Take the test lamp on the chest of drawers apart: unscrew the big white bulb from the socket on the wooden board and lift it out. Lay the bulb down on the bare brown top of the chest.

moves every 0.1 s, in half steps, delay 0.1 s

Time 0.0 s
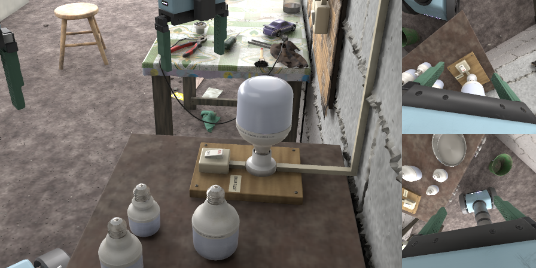C532 R433569368500600500421500439110e363524343 L496588455500600500579500561110e469520523

hold
L506494495500518500500
L515486491500546500500
L528480481500572500500
L542474474500588500500e531528469
L547476469502596500500e526498459
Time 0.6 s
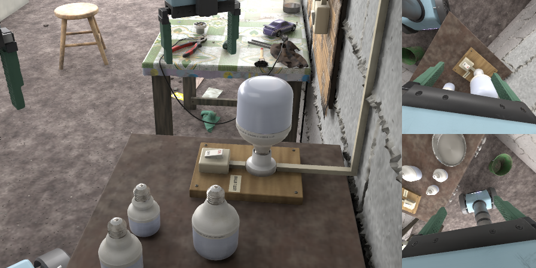C532 R433569368501600500421500439110e363524343 L501585452500600500596501526110e472525522

L549482465500598500500e520470452
L551486463500600500500
L553490463500600498500
L555496463500600498500
L555500465498598500500
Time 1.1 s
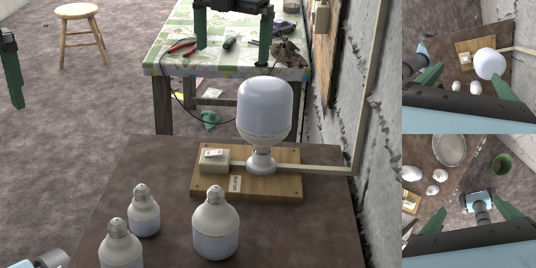C532 R433569368501600500421500439110e363524343 L515581443500600501580501440110e477519509

L549502467498600500500
L540506474498600498500
L528508481500598498500
L519506488500598498500
L511504493500586500500
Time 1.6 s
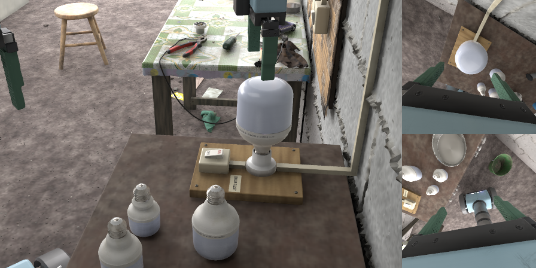C532 R433569368501600500421500439110e363524343 L525582436500600500501500400110e482518496

L506502497500566500500
L502500500500542498500
hold
L500500500
hold
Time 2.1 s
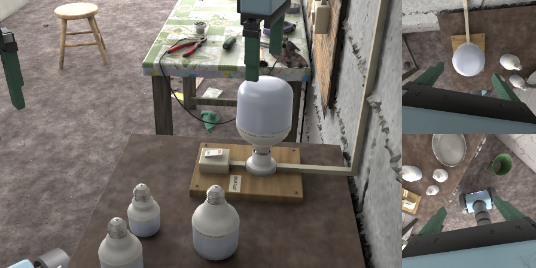C532 R433569368501600500421500439110e363524343 L526582435501600500459500409110e482519495

L500502500500500502500
L502512500
L506530501500500500500
L508550501
L506566501
L502574500
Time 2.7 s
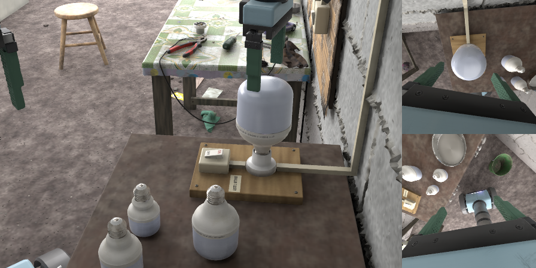C532 R433569368501600500421500439110e363524343 L527589436500600500459500409110e483521494

L500576500
L500564500
L500546500
L500526500
hold
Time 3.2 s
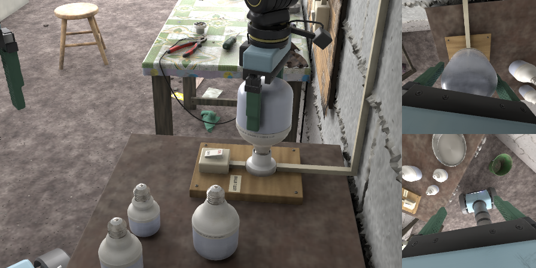C532 R433569368500600500421500439110e363524343 L528606436500600500459500409110e485527492

hold
L500498498500500500482
hold
hold
L500500500
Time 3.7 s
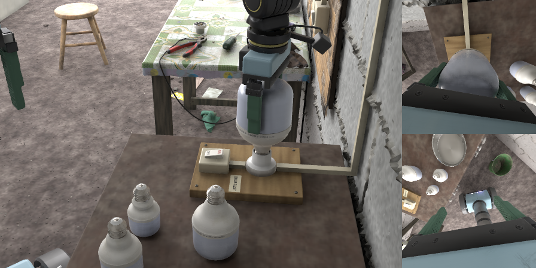C532 R433569368500600500421500439110e363524343 L528607436500600501459501409096e486527492

hold
L500500500498500500495
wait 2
L500500500498454500500
L500500500498408500500
L500500500498388500500
L500500500498388500500
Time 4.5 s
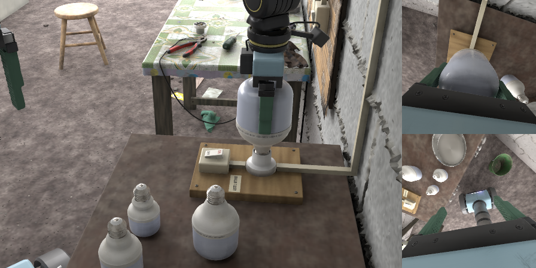C532 R433569368500600500421500439110e363524343 L528607436500600501502501400096e485526491

L500500500498388500500
L500500500498386498500
L500500500498388498500e495478490
L500500500498388498500
L500500500500388498500
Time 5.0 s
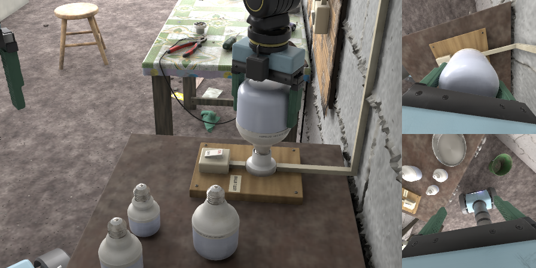C532 R433569368500600500421500439110e363524343 L528607436499600500588501452096e485522489

L500500500500388498500
L502500500500390498500
L502500500500388498500
L502500500500386498500
L502500500500390498500e492474477
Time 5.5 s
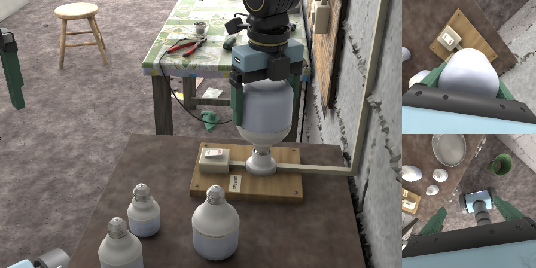C532 R433569368501600500421500439110e363524343 L527607436499600500585501552096e484518486

L502500500500388500500
L502500500500386500500
L502498500500388500500
L502498500500388500500e497490488
L502498500500388500500e500498500
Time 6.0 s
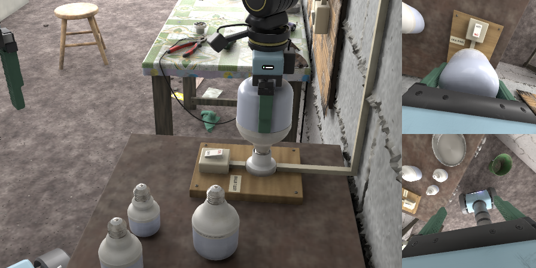C532 R433569368500600500421500439110e363524343 L527607436500600500498500600096e482512480

L502498500500388500500e502504504
L502500502500388500500e500504504
L502500502500388500500e500500498
L502500502500388500500e500500500
L502500502500396500514e500500502
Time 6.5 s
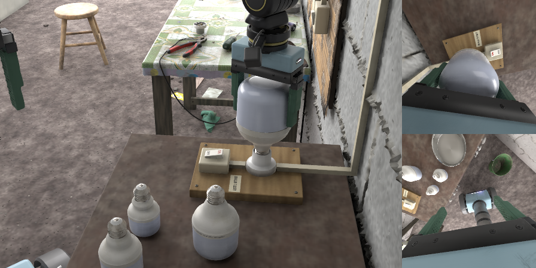C532 R433569368501600500421500439110e363524343 L527607436500600500413500549096e482512480

L502500502500434500500
L500500500500476500500
hold
L500500500500508500500
L500500500500546500500
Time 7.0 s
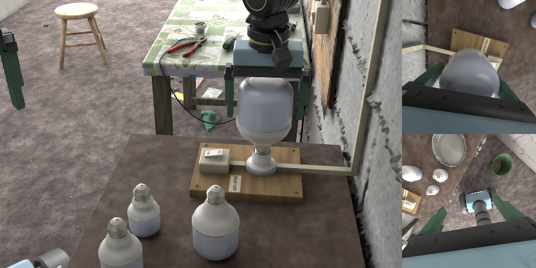C532 R433569368501600500421500439110e363524343 L528606436500600500401500511110e482512479

L500500500500588500500
L500500500500610500500
L500500500500612500500
L500500500500614500500
L500500500500612500500
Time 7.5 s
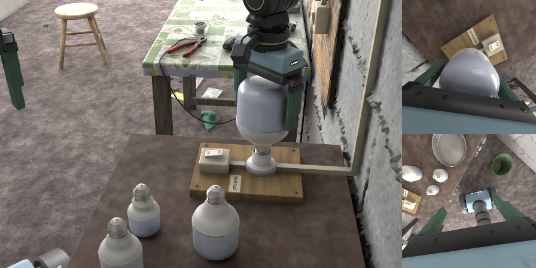C532 R433569368500600500421500439110e363524343 L528606436500600500443500582110e483516485

L500500500500612500500
L500500500500612500500
L500500500502614500500
L500500500502612500500
L500502500500612500500
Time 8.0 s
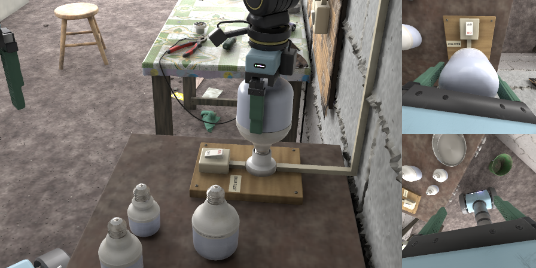C532 R433569368501600500421500439110e363524343 L528606436500600500543500590110e485522489

L500500500500612500500
L498500500500614500500
L498500498500612500500
L500500500500612500500
L500500500500612500500
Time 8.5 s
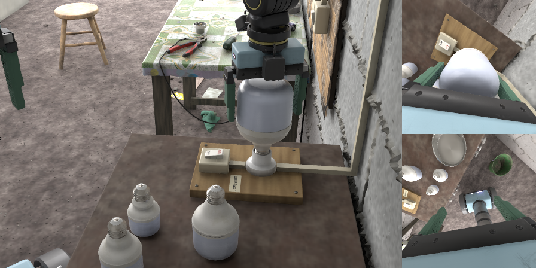C532 R433569368501600500421500439110e363524343 L527606436500600500600500508110e485526492

L500502500502612500500
L500500498500612500500
L500500500500612500500
L500500502500614498500
L500500500500614498500
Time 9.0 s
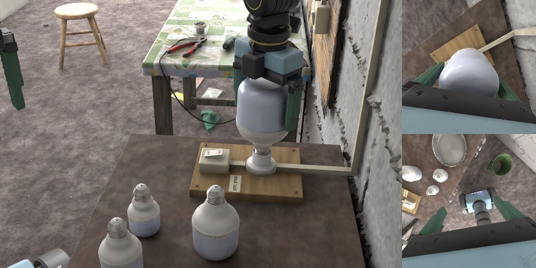C532 R433569368500600500421500439110e363524343 L528606436500600500557500418110e486528493

L500500498500612500500
L500500500500610500500
L500500500500604500500
L500500500500566500500
hold
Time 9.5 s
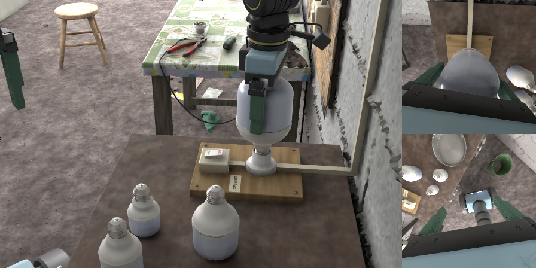C532 R433569368500600500421500439110e363524343 L527606436500600500463500407110e486530494

hold
L500500500500500500483
hold
hold
L500500500500500500494
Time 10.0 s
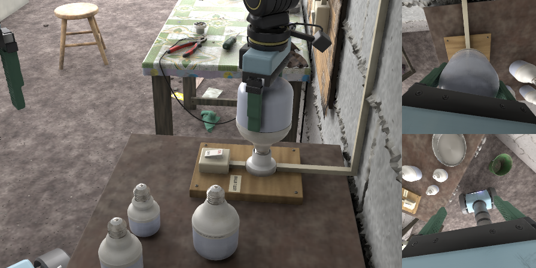C532 R433569368500600500421500439110e363524343 L528606436500600500459500409096e486530494

hold
hold
L500500500500452500500e497482492
L500500500500406500500
L500500500500388500500
L500500500500388500500
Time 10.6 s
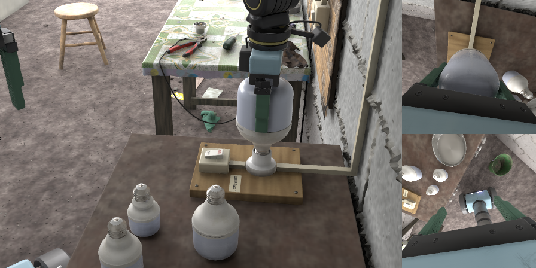C532 R433569368500600500421500439110e363524343 L528606436500600500492500400096e486528493

L500500500500390500500
L500500500500390500500
L500498500500388500500
L500498500500386500500
L500498500500388500500
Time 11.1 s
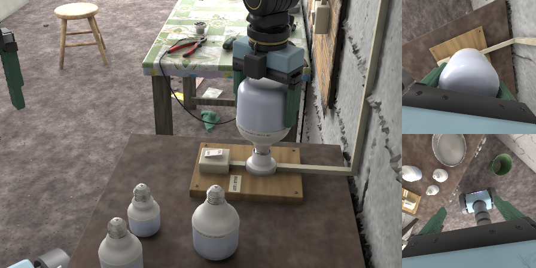C532 R433569368500600500421500439110e363524343 L528606436500600500582500443096e485525491

L500496500498386500500
L500496500498388500500
L502496500500388500500
L502496500500390500500e495478484
L502496500500388500500
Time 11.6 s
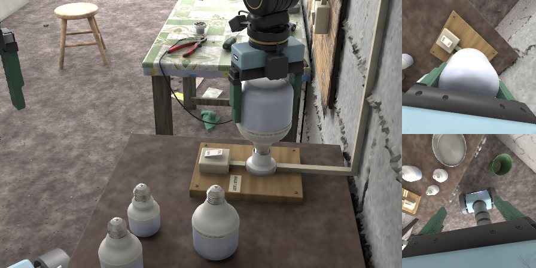C532 R433569368500600500421500439110e363524343 L527606436500600500590500543096e484521489

L502496500500388500500
L502496500500388500500
L502496500500388500500
L502496500500388500500
L502496500500388500500
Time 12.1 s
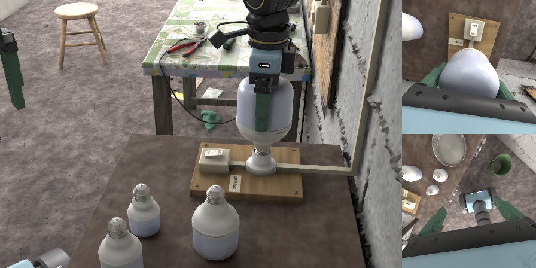C532 R433569368500600500421500439110e363524343 L527606436500600500509500600096e483516485

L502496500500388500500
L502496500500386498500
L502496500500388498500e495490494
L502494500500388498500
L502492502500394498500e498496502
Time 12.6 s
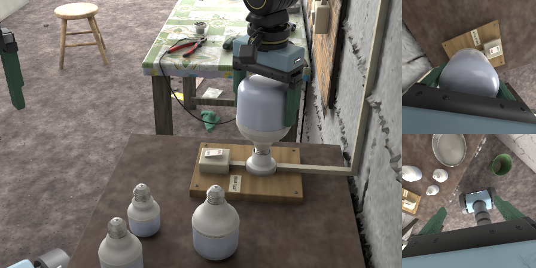C532 R433569368500600500421500439110e363524343 L527606436500600500418499557096e482512480

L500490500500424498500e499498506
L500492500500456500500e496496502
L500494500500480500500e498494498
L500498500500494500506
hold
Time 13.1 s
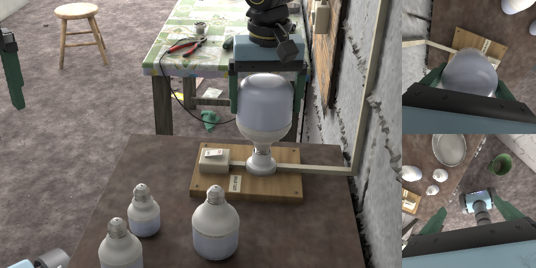C532 R433569368500600500421500439110e363524343 L528604436500600500400500500098e481511480

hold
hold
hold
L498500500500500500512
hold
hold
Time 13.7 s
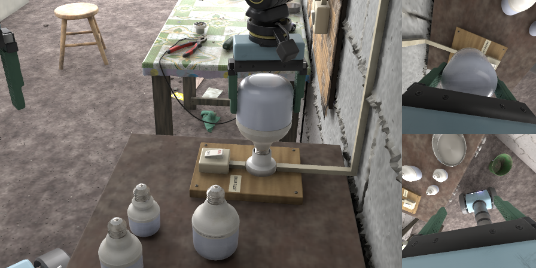C532 R433569368500600500421500439110e363524343 L527604436500600500400500500102e481511480

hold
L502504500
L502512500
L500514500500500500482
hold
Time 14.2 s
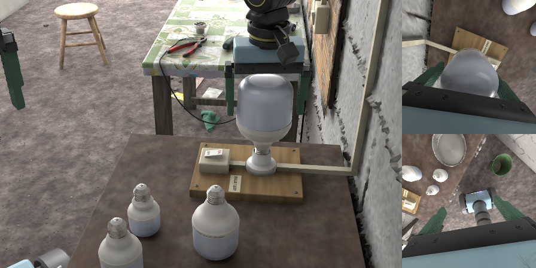C532 R433569368500600500421500439110e363524343 L528605436500600500400500500110e481511480

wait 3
L502496500500500500496
hold
hold
L502494500
hold
hold
L500496500
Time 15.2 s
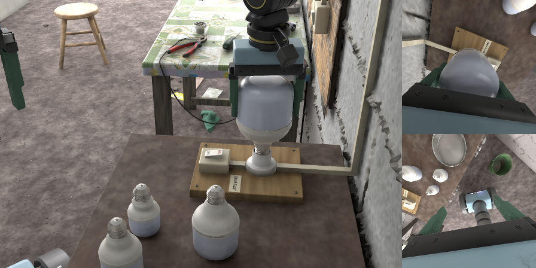C532 R433569368500600500421500439110e363524343 L528605436500600500400500500095e481511480

L500494500
L500490500
L500490500
hold
hold
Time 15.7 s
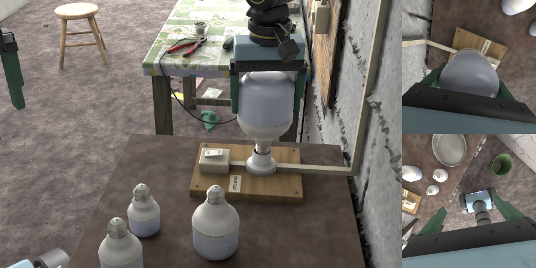C532 R433569368500600500421500439110e363524343 L528604436500600500400500500095e481511480

hold
L498476500
L492454503498500500500
L477450508488498497500
L459464514476496496500
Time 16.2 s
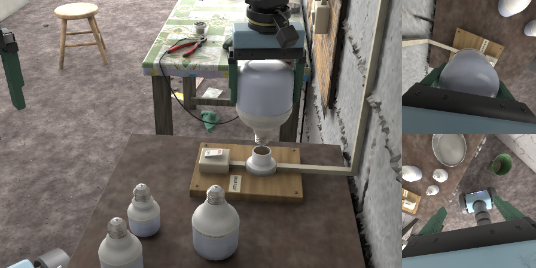C532 R433569368500600500421500439110e363524343 L527597436500600499400500500095e480508482

L449480515470496497500e469486595
L445492515468496497500e467498596
L443500513466496497500e465506594
L441506516466496497500
L441510516466496497500
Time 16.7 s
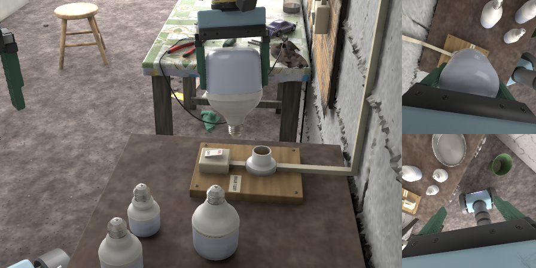C532 R433569368500600500421500439110e363524343 L512594439505595469400504495095e471505507

L441512516466496497500
L439516516466496499500
L441520518466496499500
L441528518466496499500
L443532517466496499500
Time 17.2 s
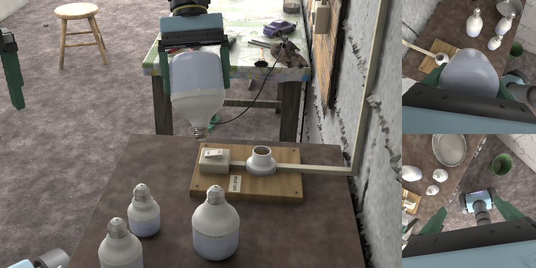C532 R433569368500600500421500439110e363524343 L496598444509580440401504491095e460510527

L449534515470496499500
L457532514474498498500
L461536512476498500500
L465542509476498500500
L467546509478498500500
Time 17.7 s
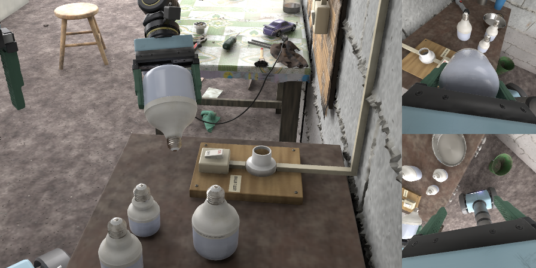C532 R433569368500600500421500439110e363524343 L484607447511561422401502487095e450529544

L471548509480500500500
L474554506486500501500
L482554504492500501500
L490544501
L496528500
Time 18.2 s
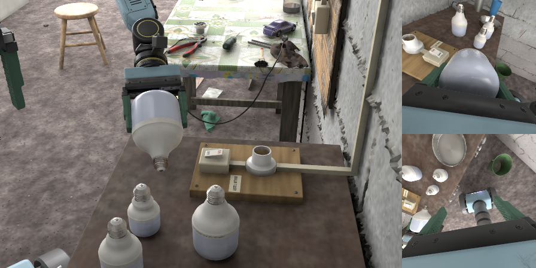C532 R433569368500600500421500439110e363524343 L478621449512550414401500487095e439552551

L498514502
hold
hold
hold
L500502498
L500506500
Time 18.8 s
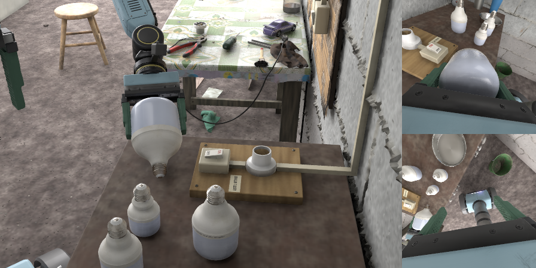C532 R433569368500600500421500439110e363524343 L477624449512551415401500487095e439555551

L502510500
L500510500
L500510500
L500500500
hold
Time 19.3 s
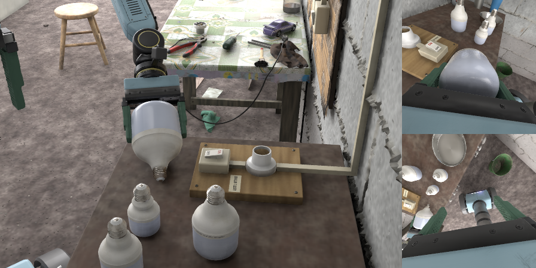C532 R433569368501600500421500439110e363524343 L477625449512550414401500487095e439558550

hold
hold
hold
hold
L500500500500500500515
hold
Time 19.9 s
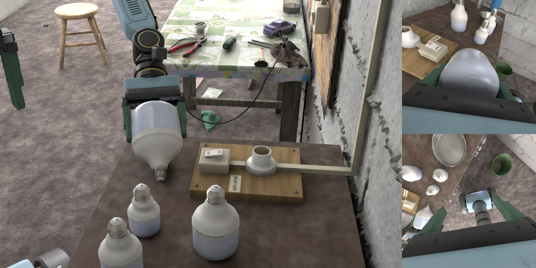C532 R433569368500600500421500439110e363524343 L477625449512551415401500487095e440557550

hold
hold
L500498502
L499488512
L496474524
L495452535
